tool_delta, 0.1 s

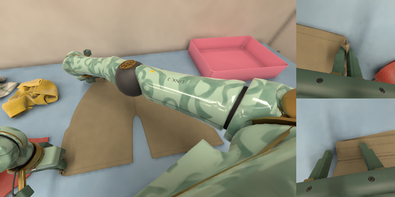R -279 466 504, -2 84 53, 98 -9 18, 60. L -296 470 76, 6 100 2, -98 6 -19, 7. Base. Head -35 52. Camera 484, 0 79 61, 100 0 0

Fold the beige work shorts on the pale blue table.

R499502503499500499495 L501500503500501500501 B500500500
